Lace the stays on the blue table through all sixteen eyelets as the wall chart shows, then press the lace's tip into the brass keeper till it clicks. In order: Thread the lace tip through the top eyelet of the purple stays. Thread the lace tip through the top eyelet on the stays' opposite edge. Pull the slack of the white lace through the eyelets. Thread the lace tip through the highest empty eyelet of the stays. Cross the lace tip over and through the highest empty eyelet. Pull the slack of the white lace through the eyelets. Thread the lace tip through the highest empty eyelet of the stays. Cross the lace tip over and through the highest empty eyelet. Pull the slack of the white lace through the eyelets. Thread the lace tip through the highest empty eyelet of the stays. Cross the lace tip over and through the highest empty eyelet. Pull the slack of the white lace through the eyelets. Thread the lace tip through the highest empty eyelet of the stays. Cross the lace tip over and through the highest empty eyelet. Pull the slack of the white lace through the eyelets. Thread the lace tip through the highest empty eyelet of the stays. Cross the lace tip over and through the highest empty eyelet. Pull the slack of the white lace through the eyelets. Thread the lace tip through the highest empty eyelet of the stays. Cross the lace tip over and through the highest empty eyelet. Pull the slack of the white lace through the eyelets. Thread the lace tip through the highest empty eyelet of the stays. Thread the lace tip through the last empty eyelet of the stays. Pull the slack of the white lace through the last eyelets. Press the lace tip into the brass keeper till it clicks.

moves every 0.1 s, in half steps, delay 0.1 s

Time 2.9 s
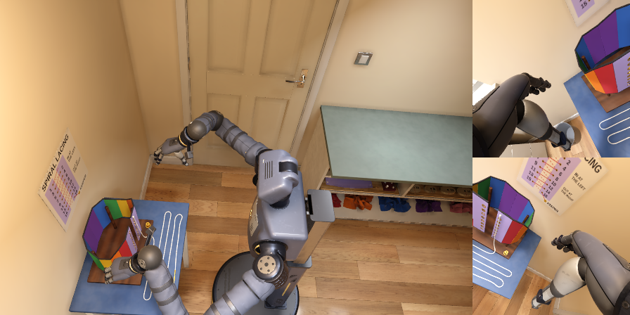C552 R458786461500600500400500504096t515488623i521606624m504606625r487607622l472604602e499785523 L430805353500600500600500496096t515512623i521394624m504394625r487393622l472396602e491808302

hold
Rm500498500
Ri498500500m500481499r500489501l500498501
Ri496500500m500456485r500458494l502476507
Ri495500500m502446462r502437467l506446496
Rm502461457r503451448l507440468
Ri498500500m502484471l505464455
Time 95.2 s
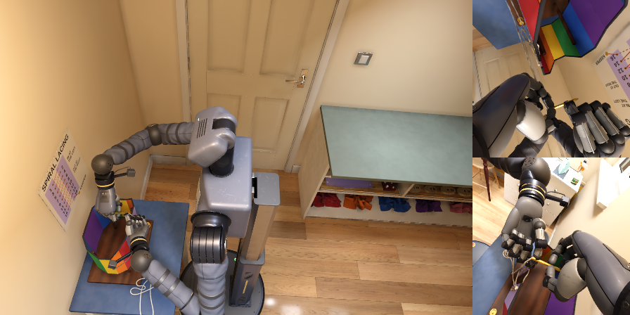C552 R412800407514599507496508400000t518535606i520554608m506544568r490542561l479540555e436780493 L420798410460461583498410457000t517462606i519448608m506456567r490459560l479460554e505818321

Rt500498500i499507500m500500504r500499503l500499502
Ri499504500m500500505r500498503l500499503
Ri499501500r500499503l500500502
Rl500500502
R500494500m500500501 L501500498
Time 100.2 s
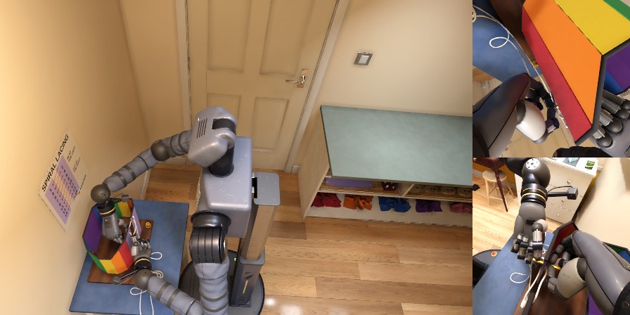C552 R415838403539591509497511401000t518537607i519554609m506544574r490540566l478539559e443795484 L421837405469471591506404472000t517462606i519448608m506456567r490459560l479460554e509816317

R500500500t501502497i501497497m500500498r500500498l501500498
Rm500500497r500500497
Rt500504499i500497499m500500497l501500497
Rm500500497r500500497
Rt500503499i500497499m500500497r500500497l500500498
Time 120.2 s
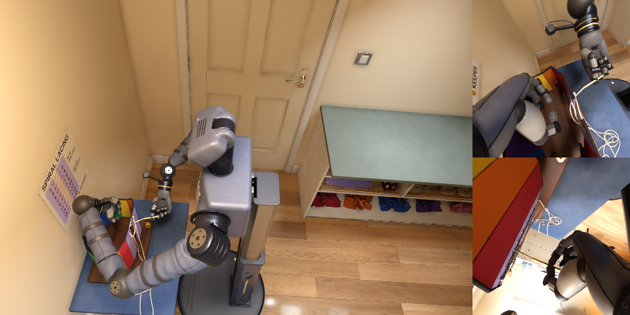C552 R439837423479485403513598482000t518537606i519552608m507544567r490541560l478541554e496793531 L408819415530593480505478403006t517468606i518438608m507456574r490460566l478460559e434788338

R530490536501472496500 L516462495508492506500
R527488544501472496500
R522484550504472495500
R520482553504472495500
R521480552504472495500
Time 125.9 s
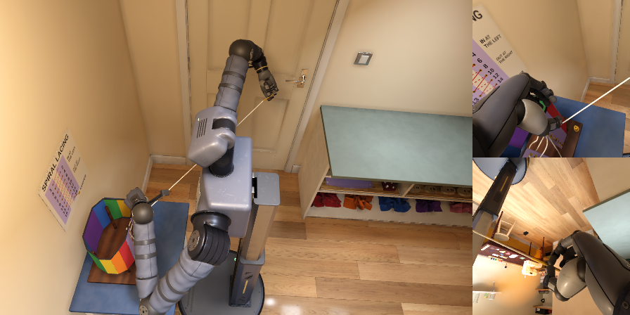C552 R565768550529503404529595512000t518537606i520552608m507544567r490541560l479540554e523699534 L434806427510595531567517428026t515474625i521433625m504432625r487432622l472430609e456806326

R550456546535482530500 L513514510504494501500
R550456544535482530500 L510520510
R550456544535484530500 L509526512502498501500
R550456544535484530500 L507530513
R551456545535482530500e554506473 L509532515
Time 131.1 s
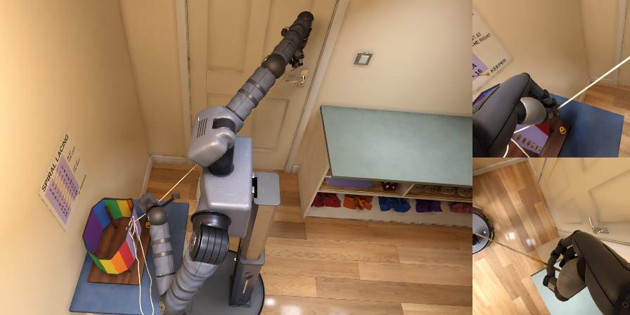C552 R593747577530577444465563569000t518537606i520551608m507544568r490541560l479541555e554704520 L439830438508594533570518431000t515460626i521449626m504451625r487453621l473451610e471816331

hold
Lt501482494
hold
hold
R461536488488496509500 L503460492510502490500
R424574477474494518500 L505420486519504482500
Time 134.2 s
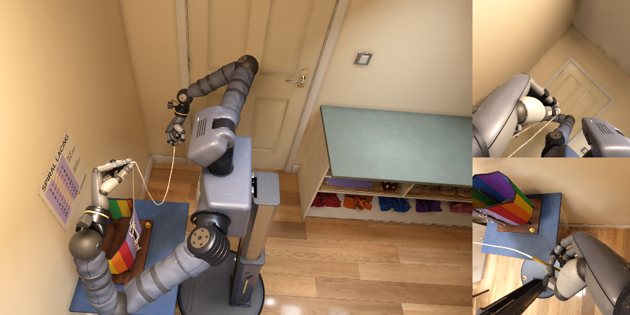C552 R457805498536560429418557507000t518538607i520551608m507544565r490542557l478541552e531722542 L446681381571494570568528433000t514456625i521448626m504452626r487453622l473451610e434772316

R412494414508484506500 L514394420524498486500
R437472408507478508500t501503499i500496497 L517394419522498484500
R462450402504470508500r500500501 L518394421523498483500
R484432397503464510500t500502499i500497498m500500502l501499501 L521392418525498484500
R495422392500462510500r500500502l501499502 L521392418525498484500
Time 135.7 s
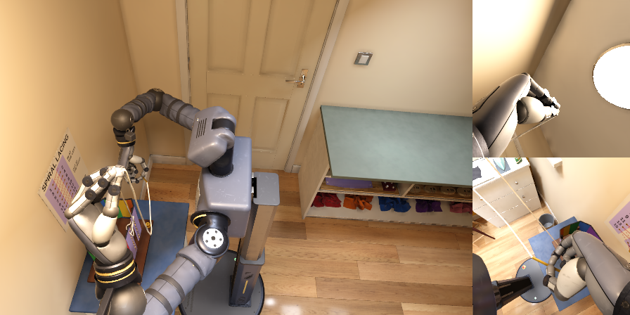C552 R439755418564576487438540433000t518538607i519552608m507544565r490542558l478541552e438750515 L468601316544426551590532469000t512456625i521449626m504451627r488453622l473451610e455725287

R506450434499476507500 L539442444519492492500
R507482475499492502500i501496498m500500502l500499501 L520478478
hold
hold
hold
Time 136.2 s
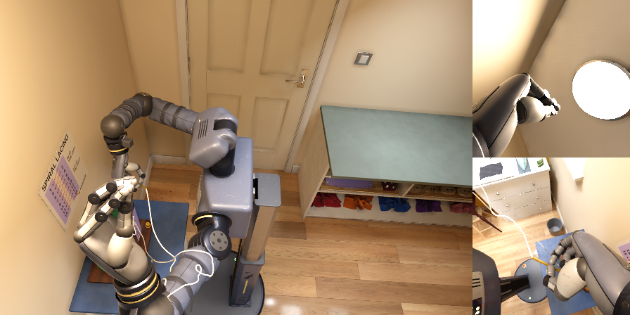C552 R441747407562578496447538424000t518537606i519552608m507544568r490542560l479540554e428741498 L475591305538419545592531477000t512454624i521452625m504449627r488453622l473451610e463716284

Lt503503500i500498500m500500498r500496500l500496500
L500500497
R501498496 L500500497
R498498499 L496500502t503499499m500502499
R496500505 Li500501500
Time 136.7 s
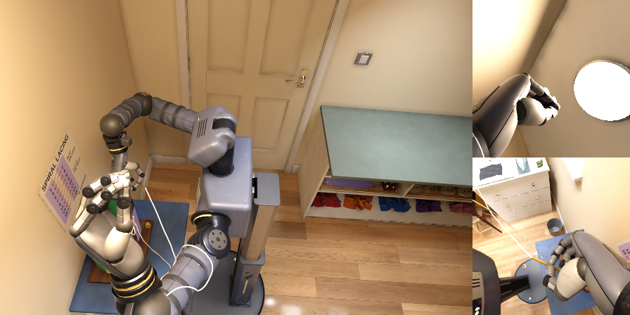C552 R440747407562578496447538424000t518537606i519552608m507544568r490542560l478540554e428741498 L473591306538419545592531477000t512455624i521450625m504448626r488449621l473447610e463716284

Lt502498499
Li501500500
Lt502499499
Lm500501499
hold
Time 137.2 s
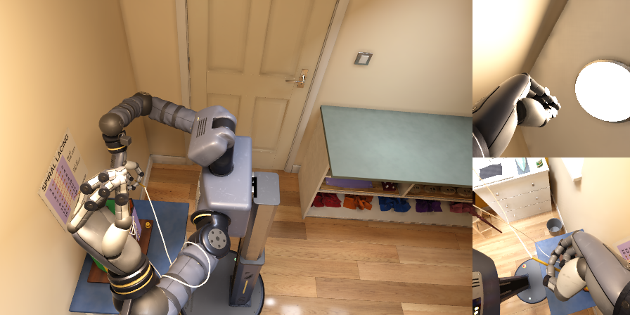C552 R439747408562578495447538424000t518537606i519552608m507544568r490542560l478540554e428741498 L472591307538419545592531477000t512455623i522451625m503449626r488449622l473447610e463716285

Lm500501500
hold
Li500499501
hold
L501496498t501499499
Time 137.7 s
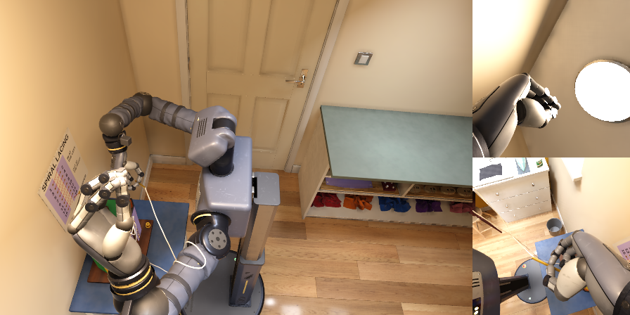C552 R439747408562578496447538424000t518537606i519552608m507544568r490542560l478540554e428741498 L472591307538419545592531477000t513456623i523449626m503449626r488449622l473447610e463716285

L504492495
L504490495
L504488495
L502488497
L502490497
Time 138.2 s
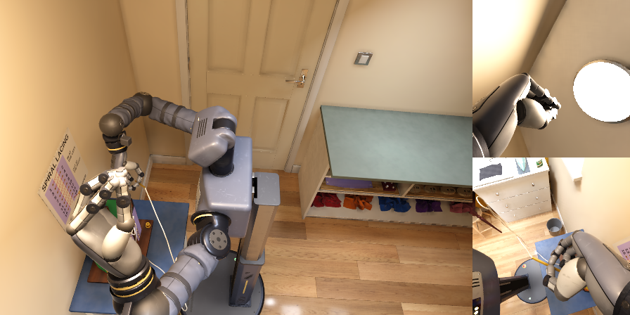C552 R439747408562578496447538424000t518537606i519552608m507544568r490542560l478540554e428741498 L473589306538419545592531477000t513456622i523449626m503449626r488449622l473447610e462714286

L502490497
L504488495
L504488495
L504490495
L502490497
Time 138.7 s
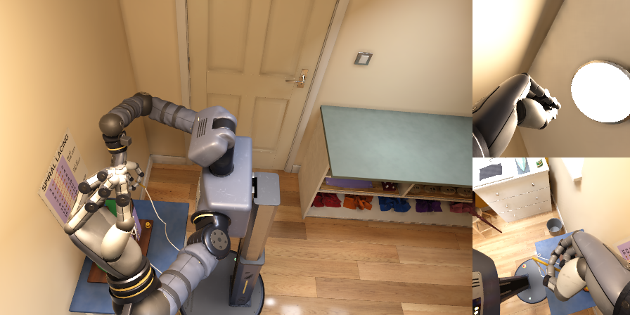C552 R439747408562578496447538424000t518537606i519552608m507544568r490542560l478540554e428741498 L473586305538419545592531477000t513456622i523449626m503449626r488449622l473447610e462711287

L502488497
L502488497t501498500
L502490497m501501499
L504490495
L504490495
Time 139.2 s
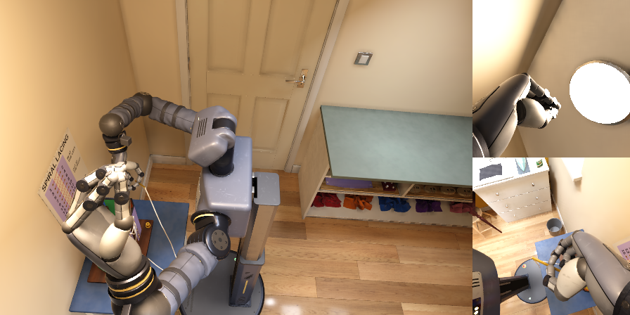C552 R439747408562578496447538424000t518537606i519552608m507544568r490542560l478540554e428741498 L474583304538419545592531477000t513456623i523449626m504449625r488449622l473447610e463708288

L502490494
L504488495
L502488497
L502490497
L504490495
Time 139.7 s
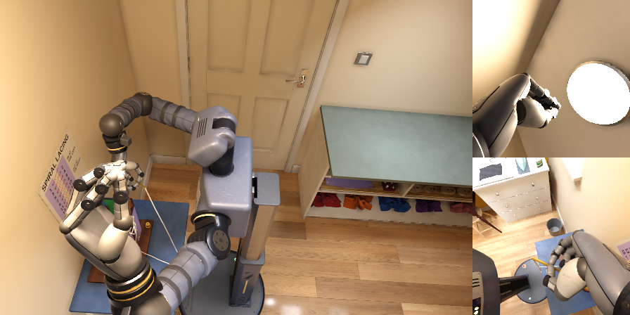C552 R439747408562578496447538424000t518537606i519552608m507544568r490542560l478540554e428741498 L475580302538419545592531477000t513456623i523449626m504449625r488449622l473447610e463705290

L502488494
L501488496
L502490497
L502490497
L504490495
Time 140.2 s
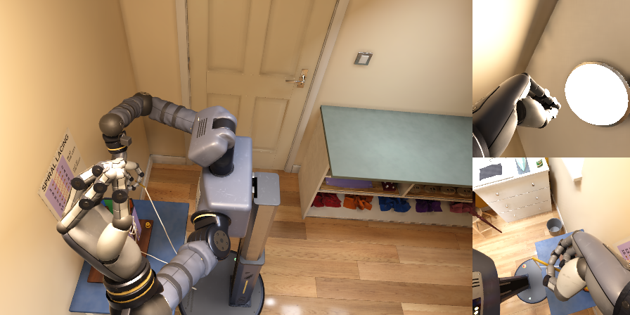C552 R439747408562578496447538424000t518537606i519552608m507544568r490542560l478540554e428741498 L475578301538419545592531477000t513456623i523449626m504449625r488449622l473447610e464701291

L504488495
L502488497
L502490497t501499499
L504490495
L502490494
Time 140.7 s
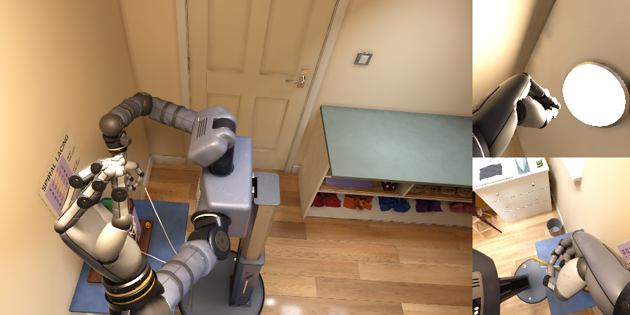C552 R439747408562578496447538424000t518537606i519552608m507544568r490542560l478540554e428741498 L476575300538419545592531477000t513456623i523449626m504449625r488449622l473447610e465698293

L504488495m500501500
L502488497
L502490497
L502490497
L502488494
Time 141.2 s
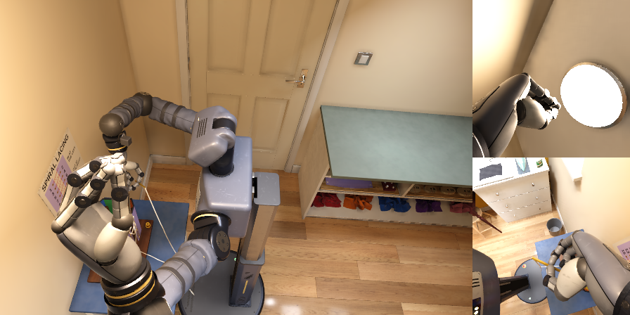C552 R439747408562578496447538424000t518537606i519552608m507544568r490542560l478540554e428741498 L476572298538419545592531477000t513456622i523449626m504449626r488449622l473447610e466695295

L504488495
L502490497
L502490497
L504490495
L502492497
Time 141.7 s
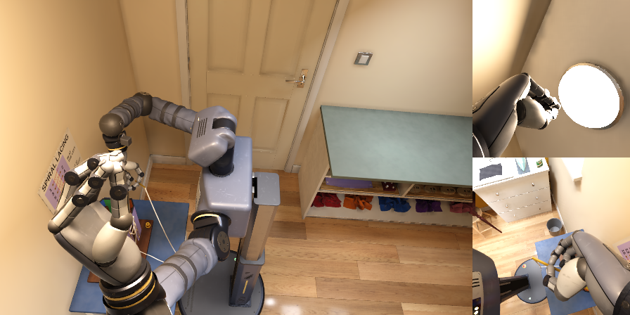C552 R439747408562578496447538424000t518537606i519552608m507544568r490542560l478540554e428741498 L477569297538419545592531477000t513456622i523449626m504449626r488449622l473447610e468691297

hold
Lm500501499
hold
hold
hold
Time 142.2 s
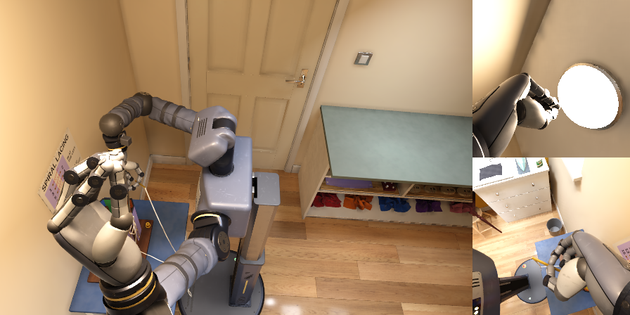C552 R439747408562578496447538424000t518537606i519552608m507544568r490542560l478540554e428741498 L477569297538419545592531477000t513456622i523449626m504449625r488449622l473447610e469690297

Lt501498500
L504500498
L506500495
Li500501499
hold
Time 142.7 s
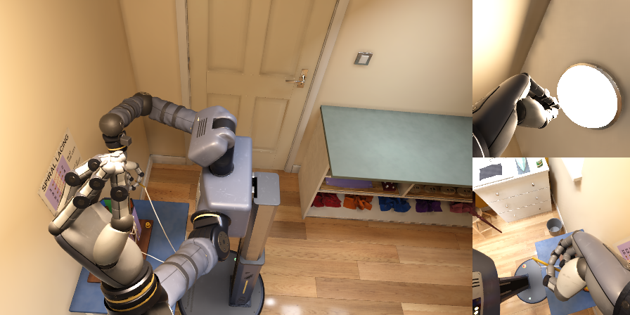C552 R439747408562578496447538424000t518537606i519552608m507544568r490542560l478540554e428741498 L478569296538419545592531477000t513456623i523449626m504449625r488449622l473447610e470690297

hold
hold
hold
R486534499498488506500 L490546523486500502500
R470568497495474514500 L477594543471502505500
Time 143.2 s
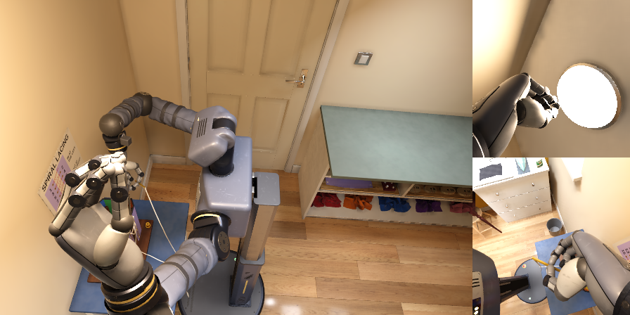C552 R439747408562578496448537423000t518537606i519552608m507544568r490542560l479540554e428741498 L478569297538420546592531477000t514456623i523449625m504449625r488449622l473447610e470690297

R459584494492470517500 L465618549465502506500
R455584493492470517500 L461618551464502505500e465588467
R458582495492470517500 L467618553462502506500e474584472
R463582499491470518500i501496496 L476616557461504508500
R466580501491470521500t500503499i501495496m500500499l500501500 L479614560461504508500
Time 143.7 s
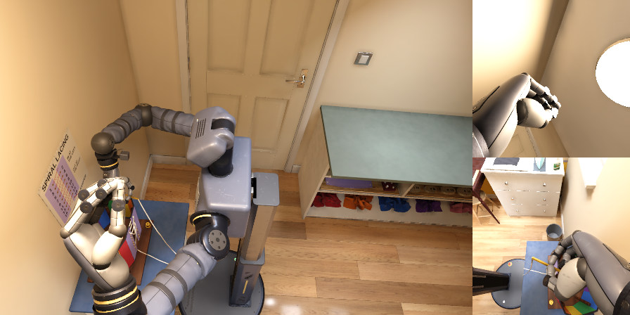C552 R428770407550587506466526409000t518537606i519552608m507544568r490542560l479540554e429755497 L469601311542439567591526466000t514456623i523449625m504449625r488449622l473447610e459712289

R464582500492470519500m500500498r500500499l500501499 L475614559461502505500
R461582498491470518500t500504499e508536496 L471614556461502505500
R458584498491470518500m500500498r499500498l500500498 L468614554462504506500
R458582498491472518500 L468614554462504506500
R463576499492472517500r500501499 L470612555462502506500
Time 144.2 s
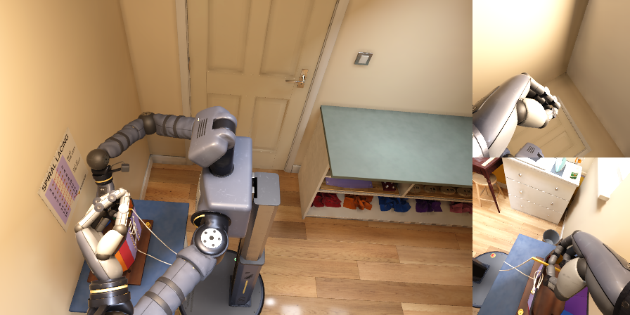C552 R417792407532594510489514402000t518538607i520552608m507544565r490542558l478541553e431766496 L462632326547467582588517456000t514456623i523449625m504449625r488449622l473447610e454731286

R479548501496482512500 L473612558462502506500
L475612559462502506500
Rt500503499i500495497 L473612558462502506500
Rt500502500i500496498m500500501r500499501l501500501 L471612556462502506500
R500500500t500502499m500500502r500499502l501500502 L470612555461502505500
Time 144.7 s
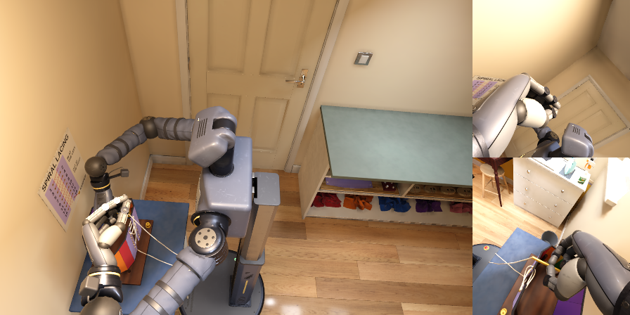C552 R413800407524596511499511401000t518538607i519552608m507544565r490543557l478541552e432771495 L455664342549498587587506451000t514456623i523449625m504449625r488449622l473447610e451746287

Ri501496497 L471614554460500499500
L472616549460498497500
L472618546459494494500
L471618544457492490500
L473618542457490490500
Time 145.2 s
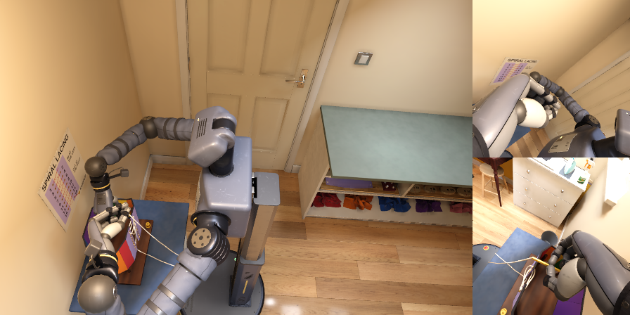C552 R413801407524596511499511401000t518537607i519551608m507544567r490542559l479541554e432771495 L447696355548527583588486454000t514456623i523449625m504449625r488449622l473447610e453758288

L471620544457490490500e515520497
L471620544457490490500e507520501
L470618545457490490500e515506491
L470618545457490490500e521490483
R500498500 L471620544459490488500e506488495
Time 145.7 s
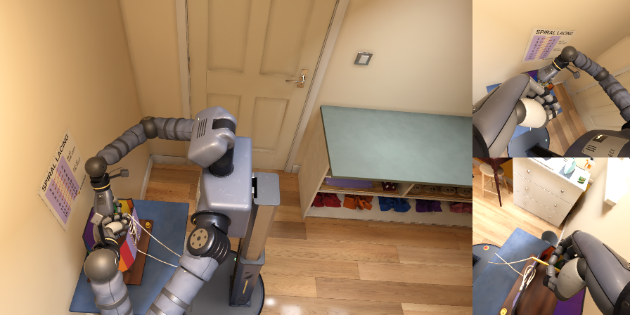C552 R413801407524596511499511401000t518537607i519551608m507544567r490542559l479541554e432771495 L439729366546553571588462472000t514456623i523449625m504449625r488449622l473447610e457763286

L473620542459490488500e483500512
L473618542461492492500e472504519
L474614540464498497500e475502516
L483610532472508506500e490514510
L496602522479518517500
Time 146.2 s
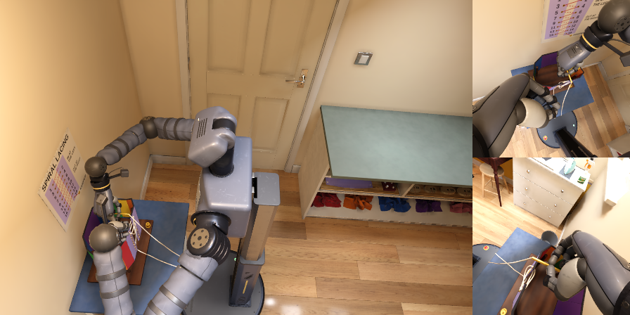C552 R413801407524596511499511401000t518537607i519551608m507544567r490542559l479541554e432771495 L432761376548571551586449491000t514456623i523449625m504449625r488449622l473447610e454763288

L506596512489528524500
L512592507495534529500
L515592504497538530500e555544484
L515592504497540533500e559542485
L515592504497540533500
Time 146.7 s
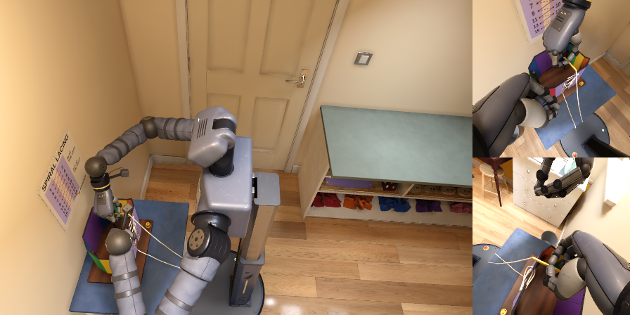C552 R413800407524596511499511401000t518537607i519551608m507544567r490542559l479541554e432771495 L434788378541585532589468468000t514456623i523449625m504449625r488449622l473447610e462772287

L515592504497540530500
L515590504497540530500
L516592502498540532500i500501500
L516592502498540532500t500507501i501495501m500494501r499493501l498494501
L516592502498540532500t500521502i500482502m500484501r499483501l497483501
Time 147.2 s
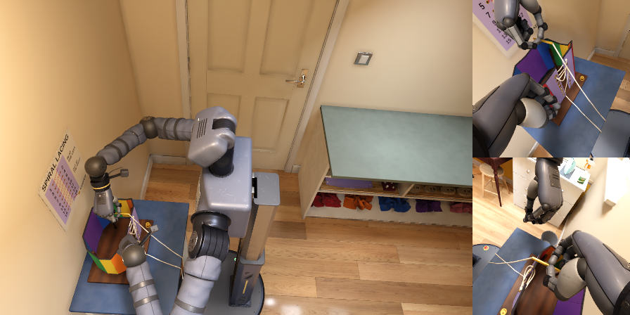C552 R413800407524596511499511401000t518537607i519551608m507544567r490542559l479541554e432771495 L437813379524596517577492437000t514456623i523448626m504449625r488449622l473447610e477778283

L516594502497538533500t500528501i502472501m499472502r500474501l499478500
L516594502495538532500t500524500i499478500m500482500r501482499l501483499
L516594502497540530500t501513499i498488498m501488498l501490499
L516586502498538529500r500495499l501493499
L510554500498524519500i499499499
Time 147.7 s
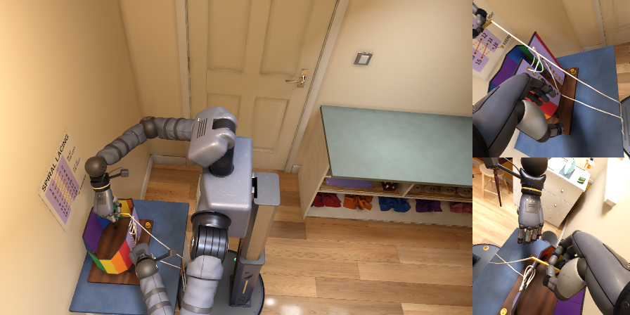C552 R413800407524596511499511401000t518537607i519551608m507544567r490542559l479541554e432771495 L441838379501600509549508413050t514486624i523420626m504422625r488424622l472422610e486781282

L503520500i499500500m500499500
hold
Lt500499501i499501500
hold
hold
R501498498
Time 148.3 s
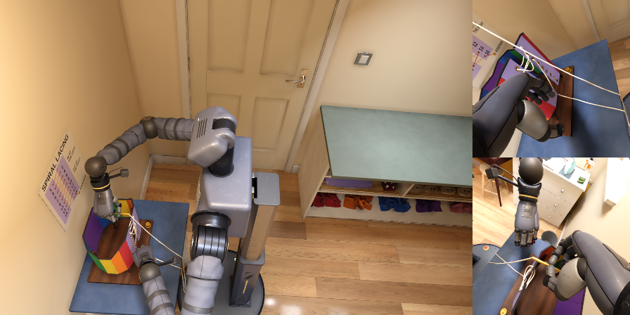C552 R413800407524596511499511401000t518537607i519551608m507544567r490542559l479541554e432771495 L441842379496600509543510410051t515486624i521421626m504420625r487420621l472418609e488783283

R504498498
hold
hold
R500500500
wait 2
Lt501502500i500497500m500503499
Lt500509501i498489501m500516491r500511497l501504500
